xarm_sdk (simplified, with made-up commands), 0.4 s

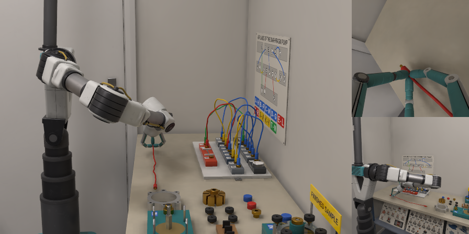R 407 11 38, 2 74 -68, 2 -68 -74, 3, tips 0 -10 198, 6 2 199, -7 1 200. Base. Camera 351 -1933 583, 8 97 -21, 100 -8 0
arm.set_servo_cartesian([407.1, 11.2, 38.3, -132.6, -1.4, -0.2])
arm.set_gripper_position(15)
arm.move_thumb(0.0, -10.2, 198.5)
arm.move_index(6.2, 1.6, 199.5)
arm.move_middle(-6.9, 1.5, 199.5)
base.move(0.0, 0.0, 0.0)

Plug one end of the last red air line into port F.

arm.set_servo_cartesian([447.0, -27.6, 93.7, -147.6, -19.4, 16.0])
arm.set_gripper_position(0)
arm.move_thumb(0.0, -5.6, 197.1)
arm.move_index(-4.2, -2.8, 195.5)
arm.move_middle(3.3, -1.8, 195.5)
base.move(0.0, 0.1, 0.0)
